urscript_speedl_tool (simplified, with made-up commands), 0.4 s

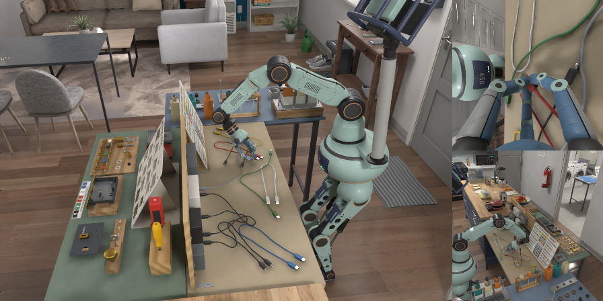R 113 1062 1490, 61 70 -37, -60 71 36, 6, tips 0 -4 145, 10 5 147, -15 7 146. Base. Camera 1965, -1 57 82, 100 2 0

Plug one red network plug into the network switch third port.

speedl(in_tool([0.022, -0.084, -0.087, -0.31, 0.22, 0.36]), a=5)
rq_move(255)
set_thumb([0.000, -0.003, 0.000])
set_index([-0.002, 0.003, -0.002])
set_middle([0.000, 0.000, 0.000])
set_base([0.000, 0.000, 0.000])
